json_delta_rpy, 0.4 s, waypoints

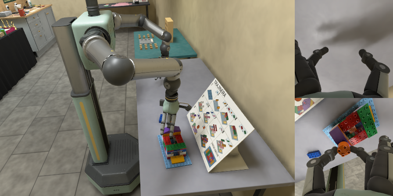R 407 -400 896, -1 -4 -100, -42 -91 4, 25, tips 0 -22 144, 23 87 141, 0 20 145, -23 81 144. L 475 259 820, 0 1 -100, 92 39 0, 76, tips 0 48 145, 23 -102 129, 0 -46 146, -23 -101 131. Base. Camera 273 -1119 1558, 3 82 -57, 100 -7 -6

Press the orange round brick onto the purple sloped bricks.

{"right": {"position": {"x": 0.3, "y": 2.6, "z": -8.8}, "rotation": {"roll": 0.1, "pitch": 0.1, "yaw": 0.6}, "grip": 0.08, "thumb": {"thumb_x": 0.0, "thumb_y": 25.5, "thumb_z": -11.7}, "index": {"index_x": 0.0, "index_y": 1.2, "index_z": -0.8}, "middle": {"middle_x": 0.0, "middle_y": -37.1, "middle_z": -20.0}, "ring": {"ring_x": 0.0, "ring_y": 0.5, "ring_z": -0.4}}, "left": {"position": {"x": -0.1, "y": 0.4, "z": -0.1}, "rotation": {"roll": 0.0, "pitch": -0.1, "yaw": -0.5}, "thumb": {"thumb_x": 0.0, "thumb_y": 0.2, "thumb_z": 0.0}, "index": {"index_x": 0.0, "index_y": 0.5, "index_z": 0.6}, "middle": {"middle_x": 0.0, "middle_y": -0.4, "middle_z": 0.0}, "ring": {"ring_x": 0.0, "ring_y": -3.1, "ring_z": -3.0}}, "base": {"forward": 0.6, "left": -0.5, "turn_left": 0.0}}
